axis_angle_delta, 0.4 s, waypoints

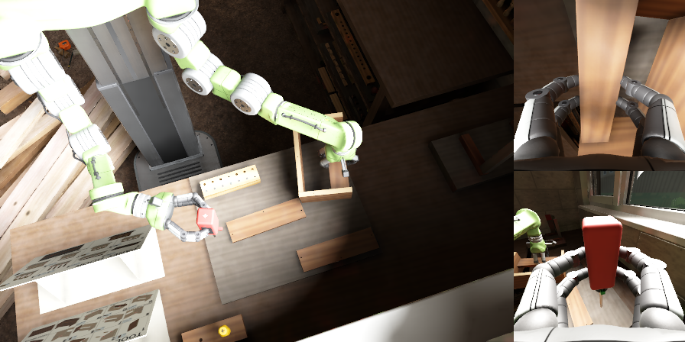R 598 127 1221, 48 86 -17, 87 -49 1, 35, tips 18 -23 145, 18 28 147, -18 28 146, -18 -23 144. L 445 588 965, -13 13 -98, -20 -97 -10, 53, tips 18 35 147, 18 -33 145, -18 -35 146, -18 34 146. Base. Camera 901 188 2208, -37 10 -92, 30 95 -2

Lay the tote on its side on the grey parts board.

right position: -0.1 -0.1 0.1; rotation: 0.58 -0.46 0.67 0.2; gripper: 2.0; thumb: 0.0 3.7 -2.0; index: 0.0 -5.5 -3.5; middle: 0.0 -5.4 -3.4; ring: 0.0 4.8 -3.1
left position: -0.2 0.6 -3.8; rotation: -0.21 -0.32 0.92 24.3; gripper: 3.8; thumb: 0.1 -4.2 -1.7; index: 0.0 5.3 -2.9; middle: 0.0 5.6 -3.1; ring: 0.0 -5.4 -3.0
base: 0.0 -0.1 0.0
